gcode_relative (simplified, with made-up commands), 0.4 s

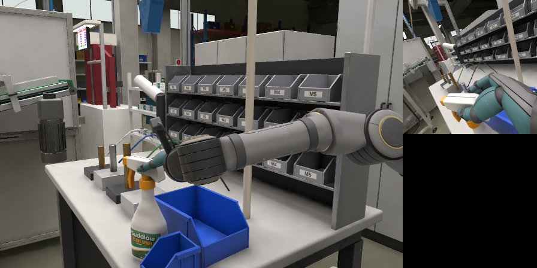R 543 -437 1058, 44 -81 -38, -88 -48 0, 19, tips 13 21 105, 18 52 105, 3 53 105. Camera 812 152 1237, -56 -81 -17, -83 56 0

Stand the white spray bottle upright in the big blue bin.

G91 G1 X0.1 Y-0.1 Z33.7 A0.0 B0.0 C0.0 S4.4
